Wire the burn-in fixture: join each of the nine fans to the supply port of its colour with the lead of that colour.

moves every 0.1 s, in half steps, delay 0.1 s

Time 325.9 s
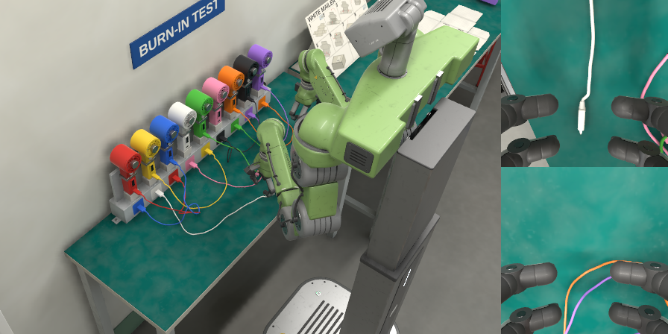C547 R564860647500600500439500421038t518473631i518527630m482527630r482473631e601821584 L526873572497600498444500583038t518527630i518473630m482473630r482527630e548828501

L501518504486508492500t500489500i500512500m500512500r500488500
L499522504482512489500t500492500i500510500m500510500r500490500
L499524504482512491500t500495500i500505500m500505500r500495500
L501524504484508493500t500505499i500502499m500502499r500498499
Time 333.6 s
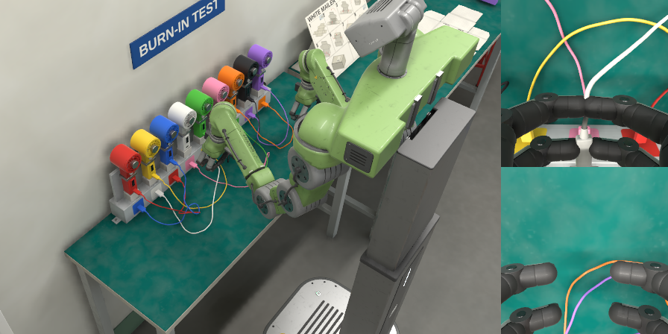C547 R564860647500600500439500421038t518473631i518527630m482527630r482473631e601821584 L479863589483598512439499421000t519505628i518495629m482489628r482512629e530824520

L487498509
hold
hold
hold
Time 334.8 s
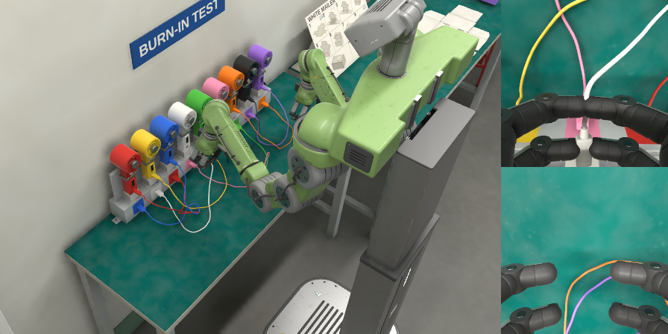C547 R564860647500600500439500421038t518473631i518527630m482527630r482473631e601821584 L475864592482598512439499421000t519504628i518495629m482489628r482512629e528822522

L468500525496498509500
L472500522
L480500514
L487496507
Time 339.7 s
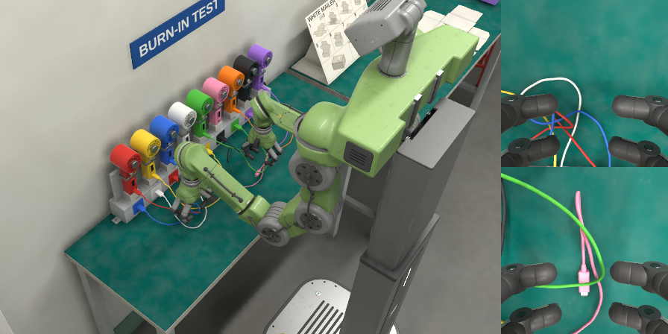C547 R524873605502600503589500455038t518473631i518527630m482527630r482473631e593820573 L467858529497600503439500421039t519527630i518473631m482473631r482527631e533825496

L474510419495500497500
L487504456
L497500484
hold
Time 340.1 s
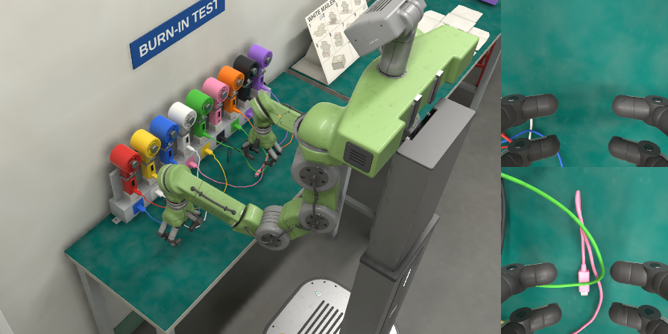C547 R524873605502600503589500455038t518473631i518527630m482527630r482473631e593820573 L461860511500600501439501421039t519527630i518473631m482473631r482527631e531824492

hold
hold
hold
L502498502
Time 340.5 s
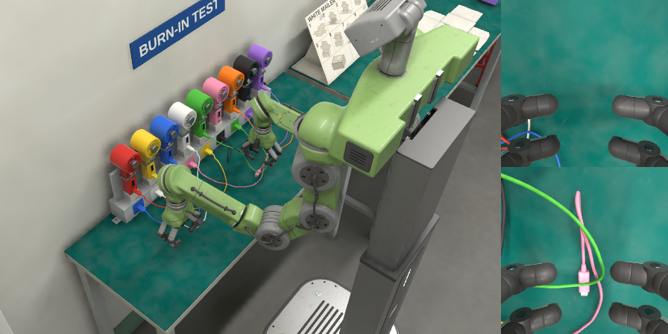C547 R524873605502600503589500455038t518473631i518527630m482527630r482473631e593820573 L461860511500600500439500420039t519527630i518473631m482473631r482527631e531824492

R504500501
hold
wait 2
R503504493t500506500i500495500m500495500r500505500
R504510489498502502500
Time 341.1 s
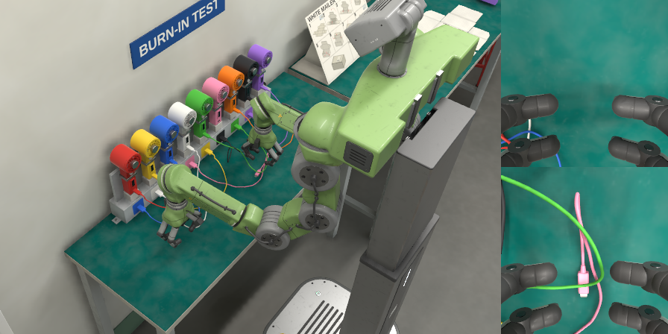C547 R524873605502600503589500455038t518473631i518527630m482527630r482473631e594821573 L461860512500600500439500420039t519527630i518473631m482473631r482527631e531824492

R505516483496504503500i500495500r500505500
R506518480494506503500t500502500i500495500m500495500r500505500
R508522478494506503500t500501500
R508522478494506503500t500502500
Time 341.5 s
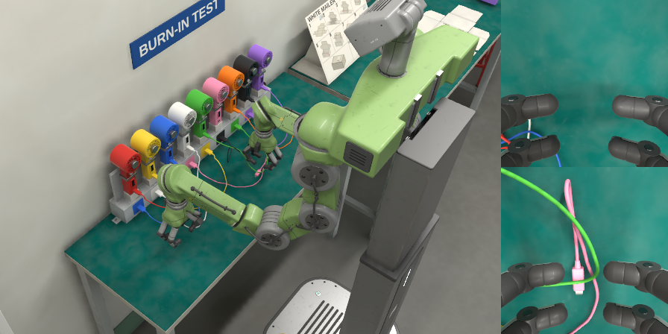C547 R525877601500600500588500452026t518479631i518521630m482521630r482480631e596822572 L461860512500600500439500420039t519527630i518473631m482473631r482527631e531824492

R505524483494506503500t500499500m500499500
R504526489494506503500t500501499i500496498m500496499r500505498
R503524495494506503500t500501500i500499500m500499500r500501500
R502518500t500502499i500498499m500498499r500502499
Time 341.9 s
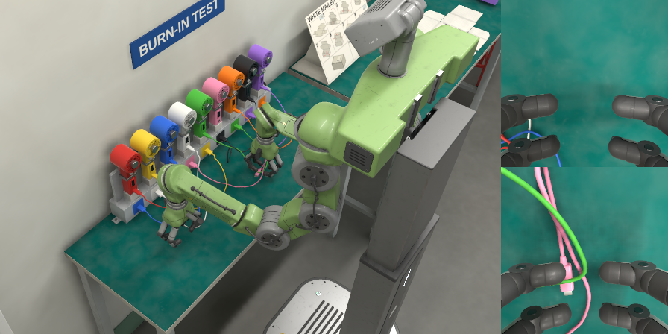C547 R525882598498600497586500449023t518479630i518518630m482518630r482482630e598824571 L461860512500600500439500420039t519527630i518473631m482473631r482527631e531824492

R502510500t500502501i500501501m500501501r500498501
Ri500501501
hold
Rt500503500i500498500m500498500r500502500
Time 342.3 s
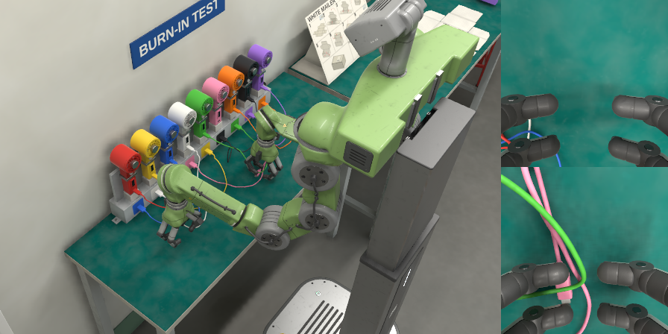C547 R525884598498600496585500448020t518482631i518518631m482518631r482482630e598825571 L461860512500600500439500420039t519527630i518473631m482473631r482527631e531824492

Rt500505500i500495500m500495500r500505500
Rt500505500
Rt500504500i500495500m500495500r500505500
Rt500503500i500495500m500495500r500505500
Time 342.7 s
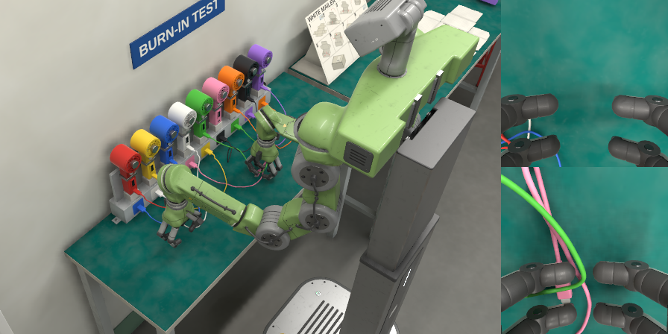C547 R525884598498600496585500448010t518487631i518513631m482513631r482487630e598825571 L461860512500600500439500420039t519527630i518473631m482473631r482527631e531824492

Rt500503500i500495500m500495500r500505500
Rt500504500i500495500m500495500r500505500
Rt500504500i500495500m500495500r500505500
Rt500504500i500495500m500495500r500505500
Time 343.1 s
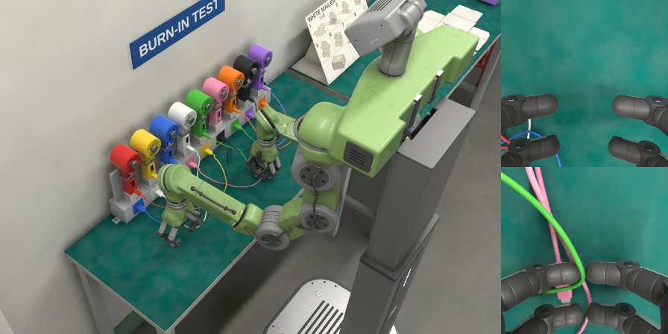C547 R525884598498600496585500448001t518491631i518508631m482508631r482492631e598825571 L461860512500600500439500420039t519527630i518473631m482473631r482527631e531824492

Rt500505499i500495500m500495500r500505500
Rt500505499i500494500m500494500r500506500
Rt500501499i500498499m500494499r500506499
Rt500504497i500494497m500495497r500505497
Rt500507495i500490494m500491494r500509494
Rt500509494i500488493m500489492r500511492
R502496500
R502492500
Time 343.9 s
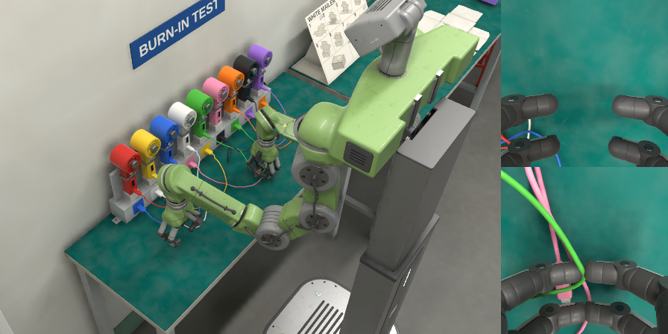C547 R525884598498600496585500448000t519492632i518507632m482505632r482494632e598825571 L461860512500600500439500420039t519527630i518473631m482473631r482527631e531824492

R502486500
R502482500
hold
hold
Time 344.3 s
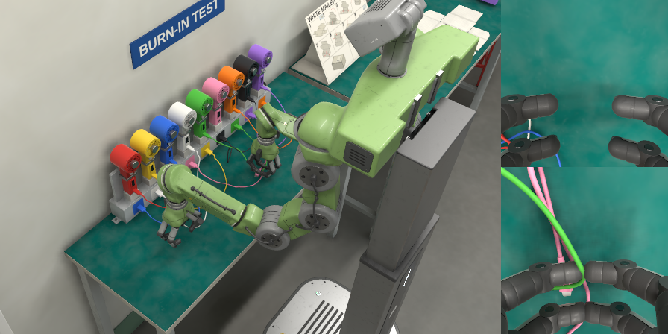C547 R525882598497600496585500448000t519492632i518507632m482505632r482494632e598824571 L461860512500600500439500420039t519527630i518473631m482473631r482527631e531824492

hold
hold
R497496507
R491494514
R481494528
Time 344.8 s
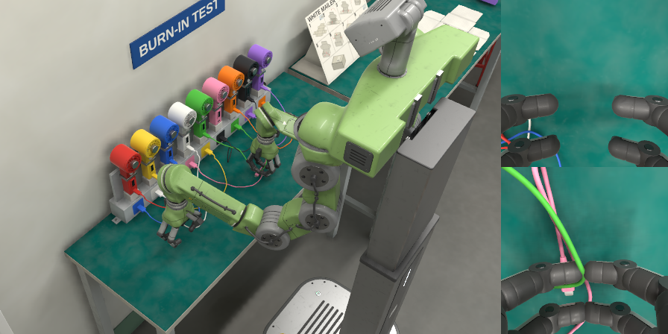C547 R524881599497600496585500448000t519492632i518507632m482505632r482494632e597824572 L461860512500600500439500420039t519527630i518473631m482473631r482527631e531824492

R471496538
R466500545
R466508545
R471518540
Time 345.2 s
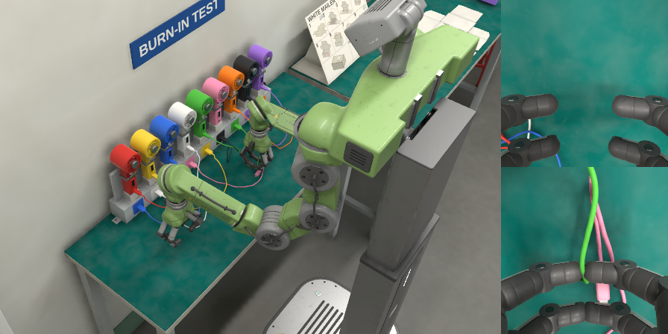C547 R517882608498600495585499448000t519492632i518507632m482505632r482494632e588822577 L461860512500600500439500420039t519527630i518473631m482473631r482527631e531824492

R478524533
R488522521
R496516509t500508495
R500508502t500502497i500496496m500497496r500503496
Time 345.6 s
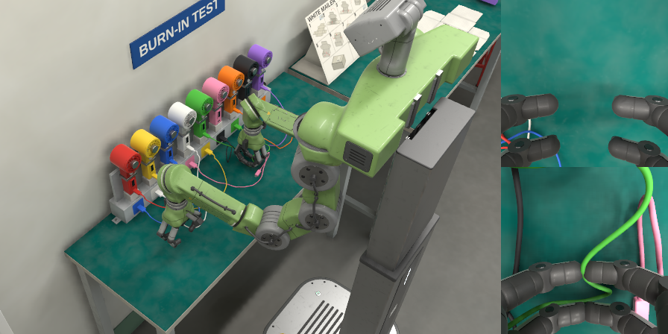C547 R514886613498600495585499448000t519492632i518507632m482505632r482494632e583821580 L461860512500600500439500420039t519527630i518473631m482473631r482527631e531824492

Rt500490499i500510499m500511499r500489499
Rt500482499i500519499m500520499r500480499
Rt500481501i500521500m500520500r500479500
Rt500489501i500513500r500486500
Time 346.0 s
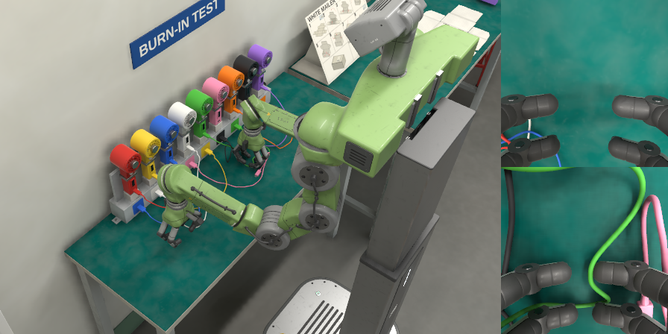C547 R514887613498600496585500448029t519476631i518522631m482521631r482479630e584821580 L461860512500600500439500420039t519527630i518473631m482473631r482527631e531824492

Rr500492500
Rr500497500
Rt500501499r500499500
hold
hold
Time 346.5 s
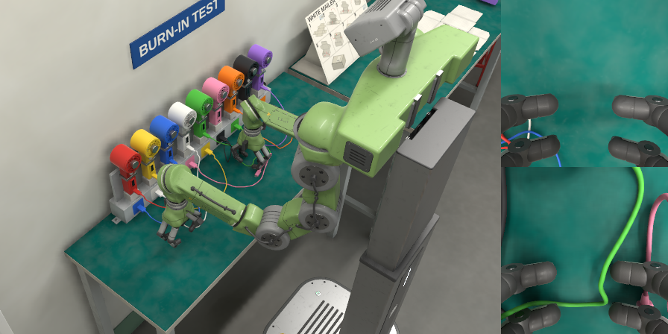C547 R514887613497600496585500448038t519473631i518527631m482527631r482472630e584822580 L461860512500600500439500420039t519527630i518473631m482473631r482527631e531824492

hold
R502496500
hold
R502494500
R502488500
R502478500502498500500
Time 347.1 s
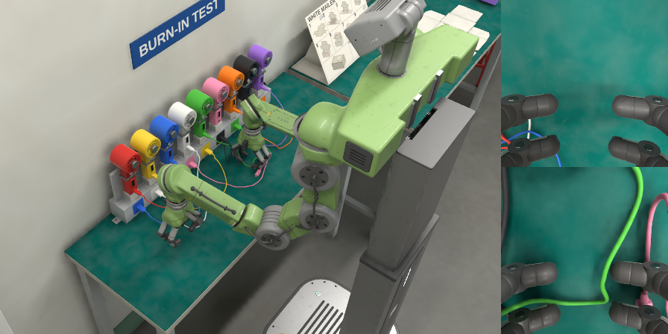C547 R514886613497600496585500448038t519473631i518527631m482527631r482472630e584821580 L461860512500600500439500420039t519527630i518473631m482473631r482527631e531824492

R506462497504496499500
R513446491506494497500
R531450480507492495500
R544464467507492495500
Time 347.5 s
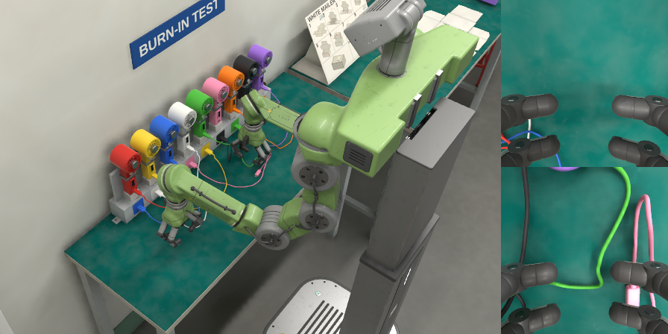C547 R515877612499600499587501451038t519473631i518527631m482527631r482472630e586820578 L461860512500600500439500420039t519527630i518473631m482473631r482527631e531824492

R546478466507492497500
R538486474
R522494486502498498500
hold
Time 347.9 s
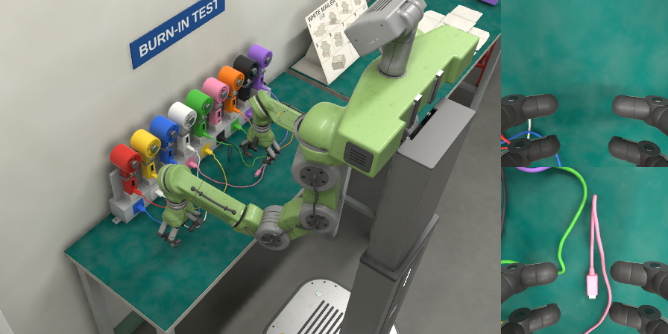C547 R523873607500600503589501455038t519473631i518527631m482527631r482472630e593821573 L461860511500600500439500420039t519527630i518473631m482473631r482527631e531824492

R502500500
hold
R502500500t500497500i500503500m500503500r500498500
R497500496502498500500t500493503i500508505m500508505r500492505
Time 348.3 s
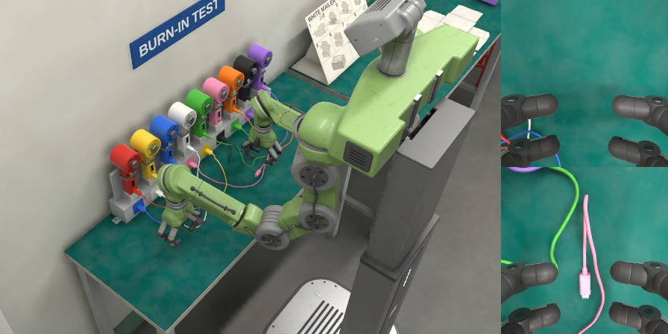C547 R524873606501600503589500455038t519473631i518527631m482527631r482472630e593821573 L461860512500600500439500420039t519527630i518473631m482473631r482527631e531824492

R490500492504498501500t500490509i500514512m500514512r500487512
R484500489506496501500t500486515i500511514m500510514r500490514
R479502486508496500500i500509511m500509511r500491511
R477502486511494502500i500504505m500504505
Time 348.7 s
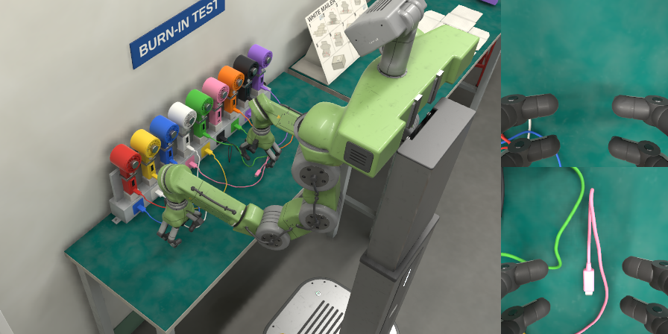C547 R522873605501600506590502456062t519462640i518540641m482540641r482460641e592821573 L461860512500600500439500420039t519527630i518473631m482473631r482527631e531824492

R477502486511494502500
R479502486511494502500
R479502486513494502500
R477502486513492504500
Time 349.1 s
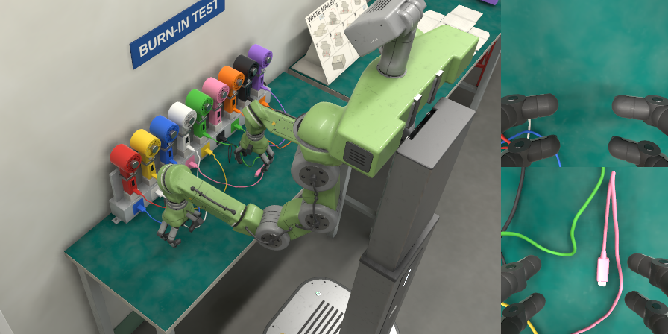C547 R516874602500599515592506461071t519456647i518544646m482544646r482456647e589821571 L461860512500600500439500420039t519527630i518473631m482473631r482527631e531824492

R477502484513492504500
R481506485511492502500
R483510487511494502500
R488516492511494502500
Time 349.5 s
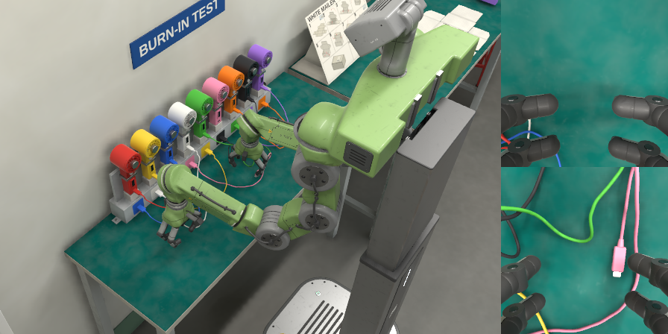C547 R511875599498597523594510467071t519456647i518544646m482544646r482456647e588822570 L461860512500600500439500420039t519527630i518473631m482473631r482527631e531824492

R495522495509494502500
R498522498
R500518500502498502500
R502512500
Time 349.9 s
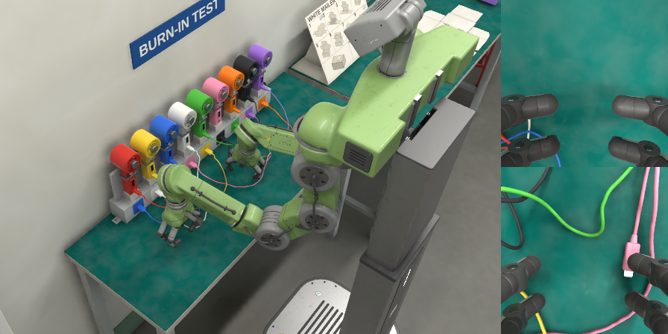C547 R509879598496596528595513470071t519456647i518544646m482544646r482456647e588823569 L461860511500600500439500420039t519527630i518473631m482473631r482527631e531824492

R504510499
R508506500
R515504503
R522504506
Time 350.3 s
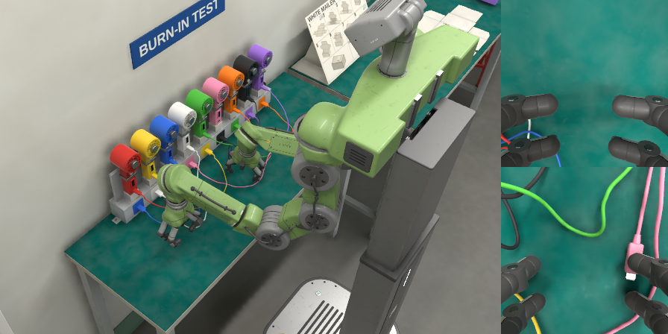C547 R509881598496596529595513471071t519456647i518544646m482543646r482456647e588823569 L461860511500600500439500420039t519527630i518473631m482473631r482527631e531824492

R526502507m500503501
R530502506m500505501
R529502504
R531502504m500507501
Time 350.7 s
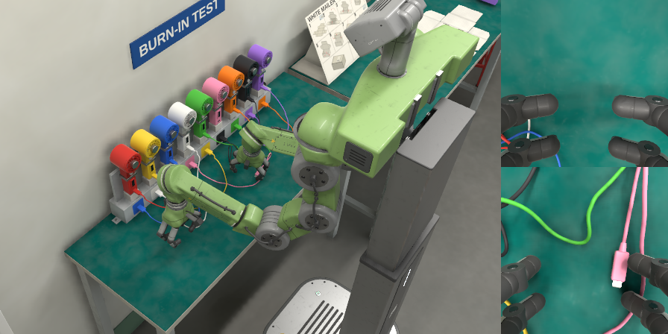C547 R514881599496596528595513471071t519456647i518544646m482540646r482456647e594824568 L461860511500600500439500420039t519527630i518473631m482473631r482527631e531824492

R531502504
R529504502m500508501
R531504500m500508500
R531504500m500509500
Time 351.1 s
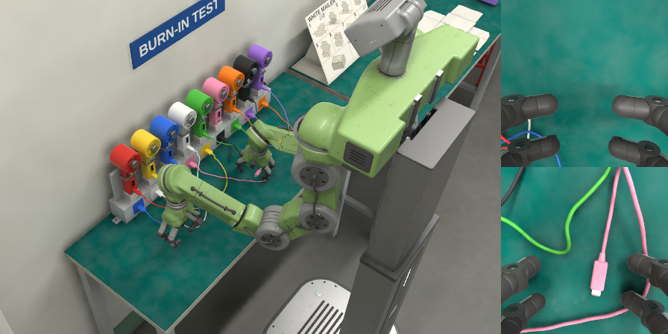C547 R519881600495596529595513470071t519456647i518544646m482541647r482456647e599825568 L461860511500600500439500420039t519527630i518473631m482473631r482527631e531824492

R531504500
R526504499m500510500
R522502500m500511500
R514494499m500512500
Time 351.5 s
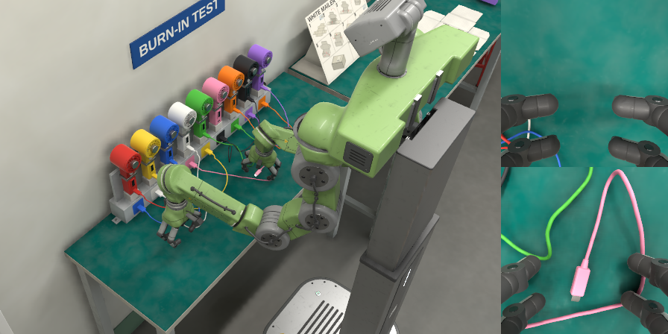C547 R524881600495596529595514470071t519456647i518544646m482540646r482456647e603825567 L461860511500600500439500420039t519527630i518473631m482473631r482527631e531824492

R506486499t500503496i500497496m500505496r500502496
R502482500496502499500t500507491i500491489m500494489r500508489
R500482502494504499500t500510487i500488485m500487488r500512485
R499480504489508498500t500511488i500489488m500486488r500511488
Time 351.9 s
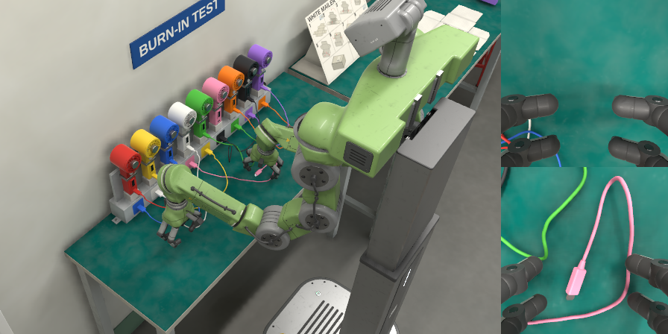C547 R525878600496596527594512469059t519462640i518537640m482540640r482462640e602824567 L461860512500600500439500420039t519527630i518473631m482473631r482527631e531824492

R499480506483510497500t500508493i500496494m500490493r500505494
R500480512481510498500i500497498m500496496r500503498
R501484516481510498500t500502499i500497500m500498499r500503499
R502488520481510498500t500499504i500496499m500496499r500504499
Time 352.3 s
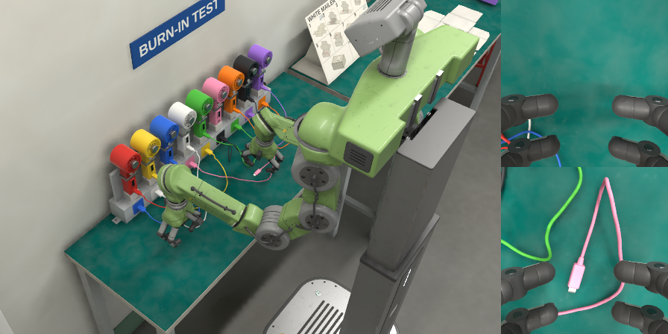C547 R524875601499599516592507462041t519472631i518529631m482529631r482471631e597822570 L461860512500600500439500420039t519527630i518473631m482473631r482527631e531824492

R500490522483510497500t500496505i500493498m500492498r500508498
R500494520487508496500t500497500i500499500m500499500r500501500
R499496516491506498500t500502496
R502498510i500503501
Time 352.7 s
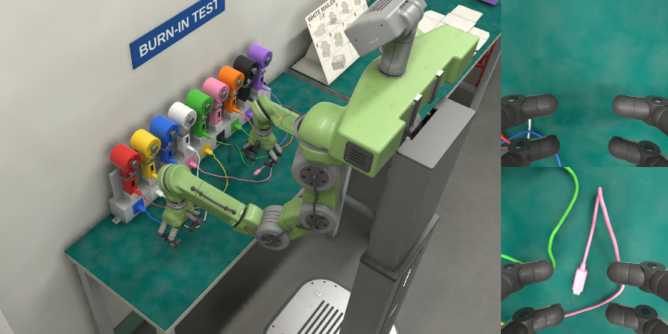C547 R524873605502600504590500455040t519469634i518525630m482525630r482476630e593821573 L461860512500600500439500420039t519527630i518473631m482473631r482527631e531824492

R503498504498500500500
Rt500502499r500499500
Rt500501500
R502502500500502502500t500504500i500497500m500497500r500503500
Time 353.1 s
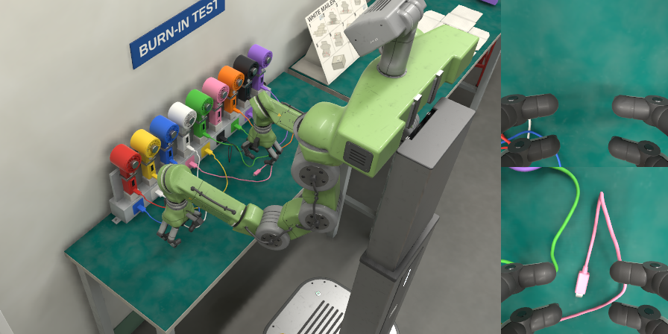C547 R524873606502600503589499455038t519472630i518527630m482527631r482473631e593821573 L461860512500600500439500420039t519527630i518473631m482473631r482527631e531824492

R502512500500508502500t500506500i500495500m500495500r500505500
R504524497500516500500t500505500
R504536497498526500500i500495500m500495500r500505500
R504544499498532502500t500502500
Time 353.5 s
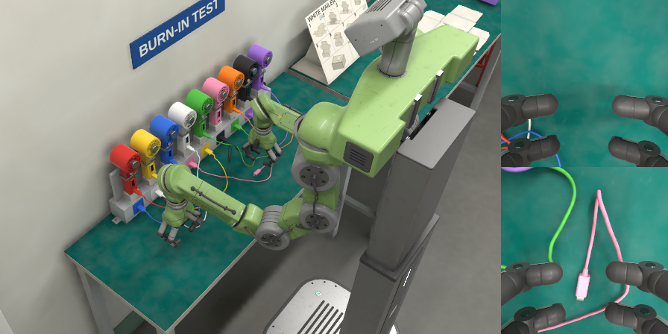C547 R524876606502600503586500450029t519478630i518523630m482523631r482477631e593822573 L461860512500600500439500420039t519527630i518473631m482473631r482527631e531824492

R504540499498524502500t500502500
R506534499500512502500t500499499i500498499m500498499r500502499
R504528499500504502500t500501499i500494498m500494498r500506498
R502526500t500503500i500496500m500496500r500504500
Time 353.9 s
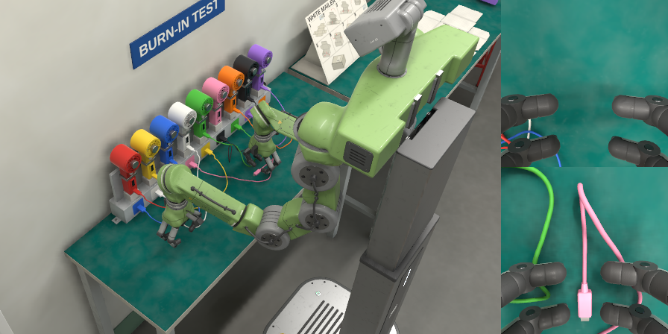C547 R524884606501600501577500436024t519479630i518520630m482520630r482480630e594824573 L461860512500600500439500420039t519527630i518473631m482473631r482527631e531824492

R502518500t500505501i500497501
R502510500t500504501
R502504500t500501499i500498499m500498499r500502499
Rt500503498i500493497m500493498r500506498
